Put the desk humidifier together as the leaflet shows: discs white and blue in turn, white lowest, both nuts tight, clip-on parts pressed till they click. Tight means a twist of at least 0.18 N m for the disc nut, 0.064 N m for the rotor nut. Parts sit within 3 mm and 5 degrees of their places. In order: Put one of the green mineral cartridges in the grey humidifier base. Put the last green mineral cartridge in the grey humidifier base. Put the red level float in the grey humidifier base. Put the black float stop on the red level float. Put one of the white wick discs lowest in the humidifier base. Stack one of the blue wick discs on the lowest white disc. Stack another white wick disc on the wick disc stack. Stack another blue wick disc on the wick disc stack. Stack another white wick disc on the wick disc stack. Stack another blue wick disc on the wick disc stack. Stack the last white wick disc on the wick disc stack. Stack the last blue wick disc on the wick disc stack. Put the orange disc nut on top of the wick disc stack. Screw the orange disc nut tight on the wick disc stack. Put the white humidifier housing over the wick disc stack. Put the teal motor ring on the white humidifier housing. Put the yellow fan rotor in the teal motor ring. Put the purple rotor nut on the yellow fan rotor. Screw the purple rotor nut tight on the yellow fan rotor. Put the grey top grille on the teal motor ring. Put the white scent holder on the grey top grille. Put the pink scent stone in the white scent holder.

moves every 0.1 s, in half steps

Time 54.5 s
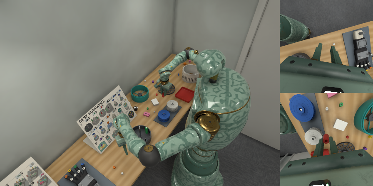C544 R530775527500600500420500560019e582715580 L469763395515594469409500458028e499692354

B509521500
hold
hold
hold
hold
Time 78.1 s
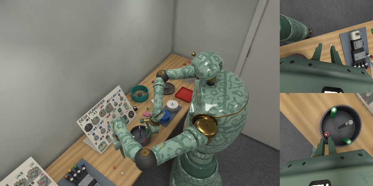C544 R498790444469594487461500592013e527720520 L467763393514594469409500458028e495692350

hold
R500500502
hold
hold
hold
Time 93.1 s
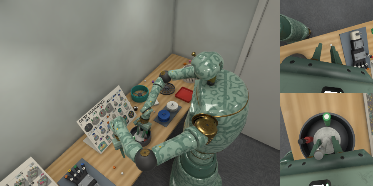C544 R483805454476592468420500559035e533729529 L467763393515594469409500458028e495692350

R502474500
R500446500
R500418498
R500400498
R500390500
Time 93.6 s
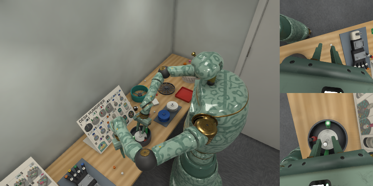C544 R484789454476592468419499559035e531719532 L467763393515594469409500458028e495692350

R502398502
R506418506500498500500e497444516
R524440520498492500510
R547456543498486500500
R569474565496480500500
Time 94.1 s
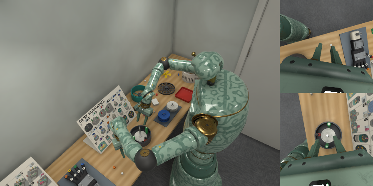C544 R489769458477591466416499555045e533706541 L466763393515594469409500458028e495692350

R584492578494474502500
R593508583494468502500
R597520585494466500500
R597530585494466500500
R595540583496468500500
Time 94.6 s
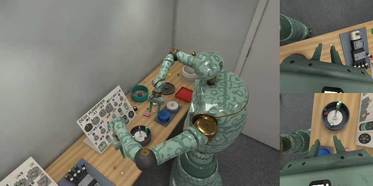C544 R513771480485588456405499530045e555707566 L467763393515594469409500458028e495692350

R584548576496472498500
R573556565496478498500
R556556548498484498500
R532548528
R513534513
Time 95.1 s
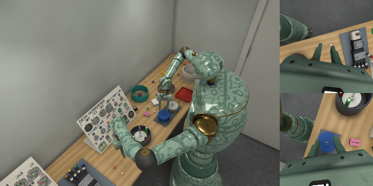C544 R529783494493587451401499513045e574711575 L467762393514594469409500458028e495692350

R504520504
R502510500
hold
R500502500
hold
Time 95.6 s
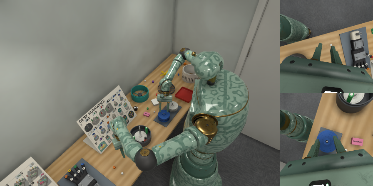C544 R529787495493587451401499513045e574712575 L467763393514594469409500458028e495692350

hold
hold
R502512502
R504528504e496506498
R504538502
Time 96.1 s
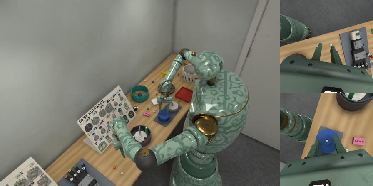C544 R530790495493587451401500513045e574713575 L467763393514594469409500458028e495692350

R502536500
R502524500
R500510500
hold
hold
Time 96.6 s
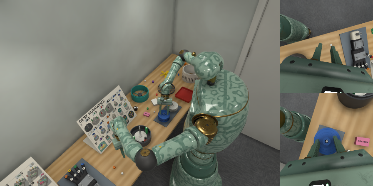C544 R530795495493587451401500513045e573715574 L467762393514594469409500458028e495692350

R500502500500500500460
R500502500500500502460
R500502502500500502469
hold
hold
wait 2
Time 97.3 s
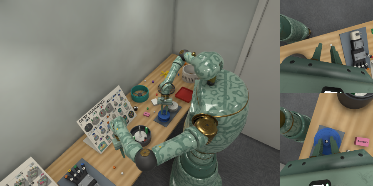C544 R530795495493587451401499513024e573716574 L467763393514594469409500458028e495692350

hold
R500486502
R498468500
R491448493
R483436483500502498500
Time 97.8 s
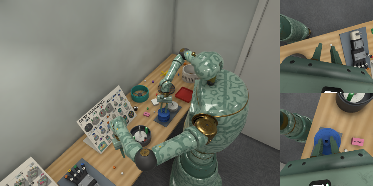C544 R529787495492587451401499514024e573713575 L467762393514594469409500458028e495692350

R461430463500508498500
R439432442500510500500
R424440430500512502500
R418450424498514502500e412484449
R416458420498516502500
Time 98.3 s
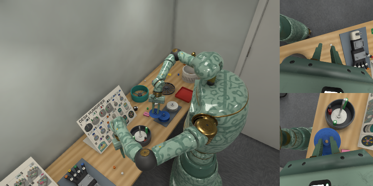C544 R511772478488587452403500524024e556708566 L467763393514594469409500458028e495692350

R414464420500516502500
R412474418500516502500
R412482418498514502500
R420498426498512502500
R433514439500510502500
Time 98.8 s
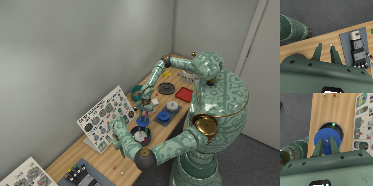C544 R488768457483587454407500536024e535708546 L467763393514594469409500458028e495692350

R457526461
R479530482
R494524496
R500514500
R500508502
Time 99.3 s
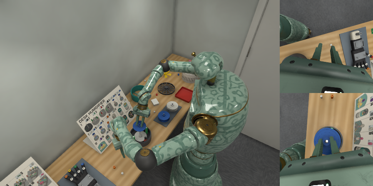C544 R484774453481587454407499537024e532712538 L467763393514594469409500458028e495692350

hold
hold
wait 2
R502502500
R502506500
R500510500
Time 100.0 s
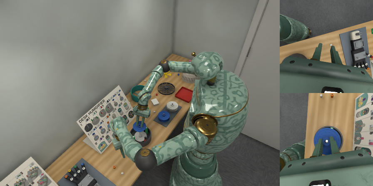C544 R484775453481587454407499537024e532712538 L467763393515594469409500458028e495692350

R500510500
R502510500
R502510500
R502510500
R500510500
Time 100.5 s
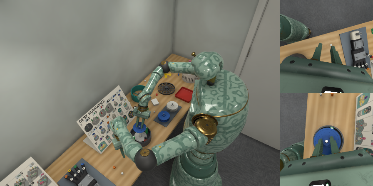C544 R484778453481587454407499537024e532714538 L467763393515594469409500458028e495692350

R500510500
R502510500
R502508500
hold
hold
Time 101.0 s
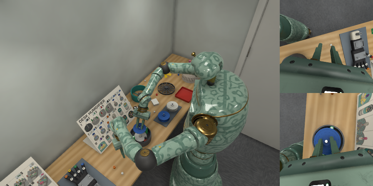C544 R484780453481587454407499537024e532715538 L466763393515594469409500458028e495693350

hold
R502510500
R500526502
R500544502
R502556502
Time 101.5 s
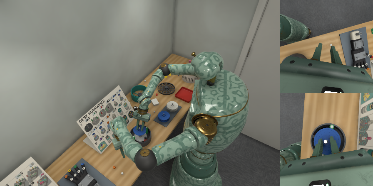C544 R484787453481587454407500537024e533719537 L467763393514594469409500458028e495692350

R502562502
R502562502
R502554502
R502540502
R502522502
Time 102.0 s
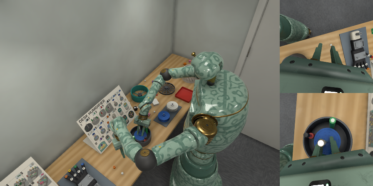C544 R483801453481587454407499537024e534728533 L467763393514594469409500458028e495692350

R502510502
hold
hold
hold
R500500500500500500500
hold
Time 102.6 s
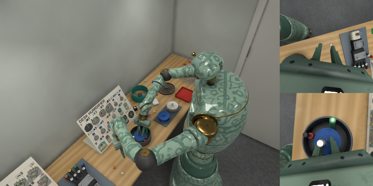C544 R483801453481587454407499537024e534728533 L467763393515594469409500458028e495693350

hold
hold
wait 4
R500500500500500500515
R500500500500500500511
hold
